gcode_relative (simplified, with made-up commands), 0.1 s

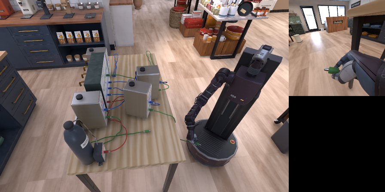R 466 -90 689, 1 71 -71, 100 0 1, 4, tips 8 28 104, 14 50 105, 6 38 53, -9 36 47, -18 35 43. Base. Camera 1184 -33 1830, -55 -44 -71, -63 78 0

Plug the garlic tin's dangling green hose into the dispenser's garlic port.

G91 G1 X-0.1 Y0.1 Z11.4 A0.0 B0.0 C0.0 S0.0
